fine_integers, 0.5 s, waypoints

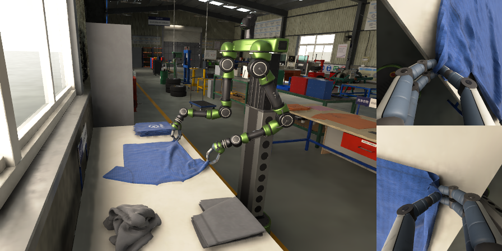R 454 -315 34, 0 0 -100, -94 -34 0, 0, tips 0 -5 141, 12 7 144, -12 7 144. L 341 146 25, 57 0 -82, 65 -60 46, 0, tips 0 5 146, 12 -13 146, -12 -8 148. Base. Camera 971 1612 746, -29 -91 -28, -95 30 3
45404,-31488,3357,-25688,18042,1,0,0,-485,14050,1151,679,14411,-1152,687,14405,34110,14584,2490,24710,12359,7813,0,0,539,14636,1152,-1277,14624,-1152,-753,14839,0,0,0

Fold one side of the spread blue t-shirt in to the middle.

45401,-31493,3354,-25685,18045,2,0,0,1433,12902,1152,-1107,13511,-1152,-1093,13508,34331,15181,5591,24734,12312,7774,0,0,-670,14079,1152,-796,14410,-1151,501,14331,-8,5,0
